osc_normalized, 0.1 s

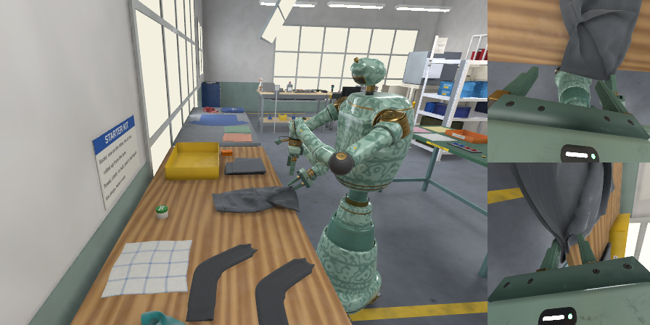R 367 -93 831, 82 1 -57, 57 -1 82, 33. L 440 99 1031, 8 -1 -100, -15 -99 0, 110. Base. Camera 780 1277 1518, -9 -93 -36, -100 8 2

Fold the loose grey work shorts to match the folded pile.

[-0.005, 0.003, 0.005, -0.003, 0.004, 0.000, 0.31, 0.000, 0.000, 0.000, 0.000, 0.000, 0.000, -1.00, 0.000, 0.000, 0.000]
